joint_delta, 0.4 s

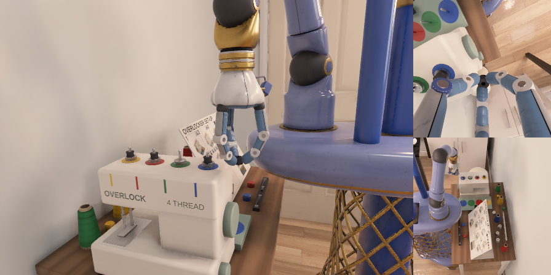R joints -58 18 14 120 -7 42 -48, 188 364 276, 1 1 -100, -57 82 0, 12, tips 0 -12 146, 13 8 146, -12 7 146. Torso joints 592. Base. Camera 88 794 414, 33 -91 -23, -94 -33 -4

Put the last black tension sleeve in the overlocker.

R602494483436516571366488t500509496i487493492m513494493 B500500500
